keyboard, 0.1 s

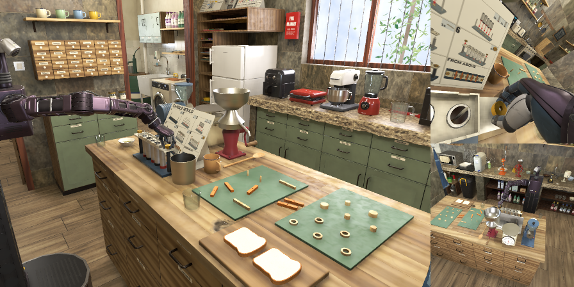R -229 489 1357, 0 100 1, 100 0 -2, 18, tips 12 22 104, 19 53 105, 5 52 105, -9 36 47, -18 35 43. Base. Camera 1537, 0 33 94, 100 1 0

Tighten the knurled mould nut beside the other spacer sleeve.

> e1 x15
